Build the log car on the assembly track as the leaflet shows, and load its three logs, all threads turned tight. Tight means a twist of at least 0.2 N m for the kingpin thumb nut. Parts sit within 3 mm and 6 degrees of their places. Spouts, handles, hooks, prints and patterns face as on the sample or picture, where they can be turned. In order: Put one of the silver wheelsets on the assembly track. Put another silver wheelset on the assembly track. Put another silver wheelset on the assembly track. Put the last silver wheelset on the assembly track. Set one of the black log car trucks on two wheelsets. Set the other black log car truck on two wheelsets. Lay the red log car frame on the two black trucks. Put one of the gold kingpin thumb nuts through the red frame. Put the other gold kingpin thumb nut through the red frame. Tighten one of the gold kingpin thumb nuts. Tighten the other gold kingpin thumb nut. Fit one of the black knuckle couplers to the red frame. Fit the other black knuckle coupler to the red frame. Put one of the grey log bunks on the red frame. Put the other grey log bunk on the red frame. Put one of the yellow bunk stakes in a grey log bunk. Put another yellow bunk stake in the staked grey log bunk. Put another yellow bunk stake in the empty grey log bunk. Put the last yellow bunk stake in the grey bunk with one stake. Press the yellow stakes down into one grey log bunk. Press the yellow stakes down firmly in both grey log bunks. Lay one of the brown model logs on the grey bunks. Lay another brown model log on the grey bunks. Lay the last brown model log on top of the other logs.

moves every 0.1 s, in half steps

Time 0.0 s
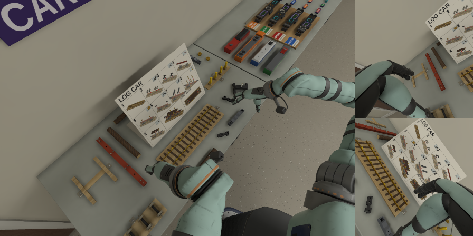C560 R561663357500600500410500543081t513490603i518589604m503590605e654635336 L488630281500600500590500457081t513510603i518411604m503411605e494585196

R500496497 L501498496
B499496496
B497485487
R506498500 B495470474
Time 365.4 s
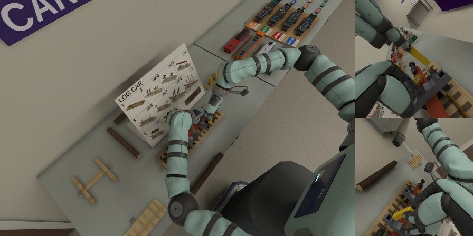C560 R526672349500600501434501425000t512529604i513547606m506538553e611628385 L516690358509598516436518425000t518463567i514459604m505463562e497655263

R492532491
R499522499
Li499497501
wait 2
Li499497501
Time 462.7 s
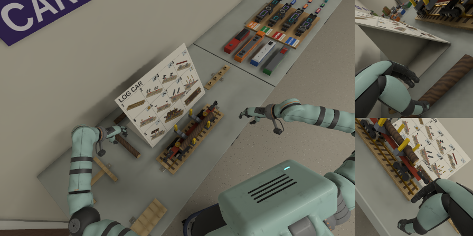C560 R570695358485599508414483548025t513513604i512566606m506536562e662645310 L425702340500600500435500424037t513486604i520436605m505435605e419668254

L501548498t500495500i499502500
L502532496t500498500i500502500
L501516498t500495500i500502500m500502500
L501502498t500501500i500500501m500501500
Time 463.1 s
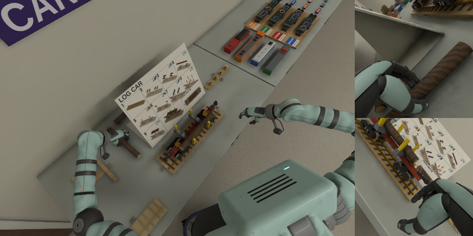C560 R570694358485599508414483548025t513513604i512566606m506536562e662645310 L425710340500600500435500424032t513482604i520438605m505438605e420672253

Li500499500
Lt500499500i500503500m500502500
Lt500496500i500506500m500505500
hold
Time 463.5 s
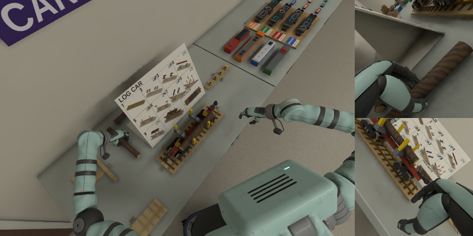C560 R570695358485599508414483548025t513513604i512566606m506536562e662645310 L425710340500600500435500424026t513480604i520442606m505441605e420672253

Lt500496500i500506500m500505500
Lt500496500i500505500m500505500
Lt500498500i500503500m500501500
Lt500491498i499505499m500503499
Lt501484495i499507497m500505497
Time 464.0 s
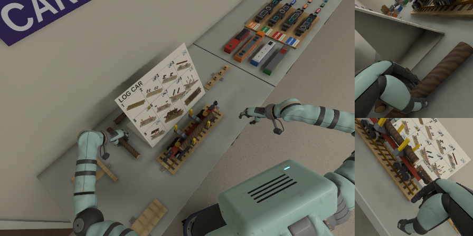C560 R570695358485599508414483548025t513513604i512566606m506536562e662645310 L425710340500600500435500424023t513480605i520445606m505444605e420672253

Lt502482495i498509497m500507497
Lt502481495i498511497m500509497
Lt502482495
Li499511497
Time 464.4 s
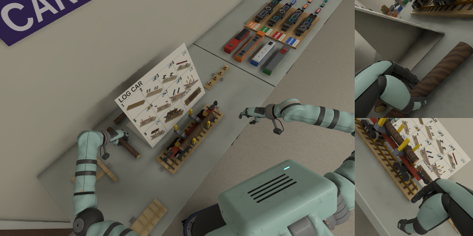C560 R570695358485599508414483548025t513513604i512566606m506536562e662645310 L425710340500600500435500424021t513478604i520445606m506445605e420672253

hold
L501494498
L500476496
L501456492499500502500
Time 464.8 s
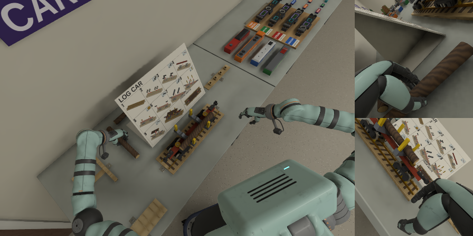C560 R570695358485599508414483548025t513513604i512566606m506536562e662645310 L425707340500600500435500424021t513478604i520445606m506445605e420672253

L512440483498498504500
L523432473496496505500
L541430457490492507500
L558430442486490507500
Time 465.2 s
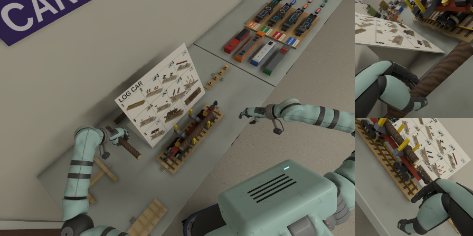C560 R570695358485599508414483548025t513513604i512566606m506536562e662645310 L431693333495600495438493422021t513478604i520445606m506445605e417663248

L565432437485490509500
L567434438485490509500
L574436445483488510500
L579440458481484509500
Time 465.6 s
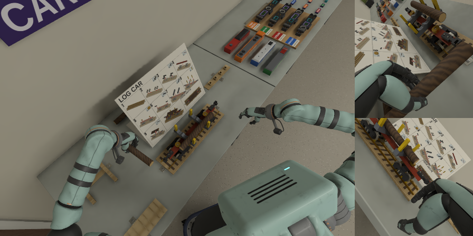C560 R570694358485599508414483548025t513513604i512566606m506536562e662645310 L446679320488598482447479418021t513478604i520445606m506445605e415651242

L579448478480476506500
L579460495479466502500
L576470511478454499500
L572476525477446497500
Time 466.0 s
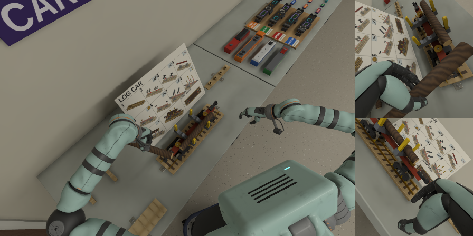C560 R570695358485599508414483548025t513513604i512566606m506536562e662645310 L463672320495593464473464411021t513478604i520445606m506445605e419641253

L573482537478442495500
L577488545480442496500
L576492551479442497500t503481495
L577494553478440495500
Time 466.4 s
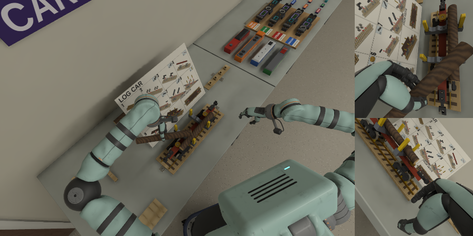C560 R570695358485599508414483548025t513513604i512566606m506536562e662645310 L478670329513587452506451413021t513478604i520445606m506445605e430633271

L579494554480440496500
L579494554480440496500
L577494553480440496500
L572498549480442496500
